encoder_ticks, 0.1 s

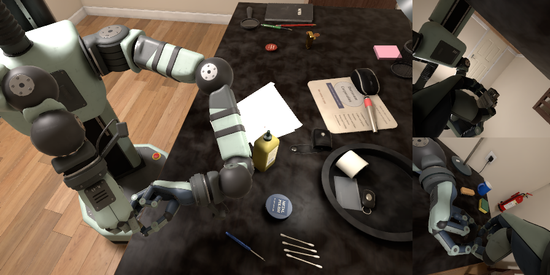R joints 135 -9 65 83 61 -11 -3, 518 90 160, 0 -1 -100, 99 12 0, 0, tips 14 30 90, 16 46 91, 5 37 55, -9 34 50. L joints 91 40 53 67 -72 -68 -139, 525 100 141, 39 -92 1, 92 39 0, 31, tips 13 -18 104, 20 -61 105, 6 -61 105, -9 -36 47. Torso joints 552. Camera 739 178 603, -56 22 -80, 47 88 -9
3588,1950,2785,2987,2738,1920,2014,0,14,30,90,16,46,91,5,37,55,-9,34,50,3084,2499,2655,2811,1224,1278,461,31,13,-18,104,20,-61,105,6,-61,105,-9,-36,47,552

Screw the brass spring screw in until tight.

3567,2058,2770,3046,2566,1912,1768,4,13,26,90,15,51,91,5,37,55,-9,34,50,3084,2499,2655,2810,1225,1278,462,16,15,-43,96,19,-49,102,5,-47,100,-9,-36,47,552
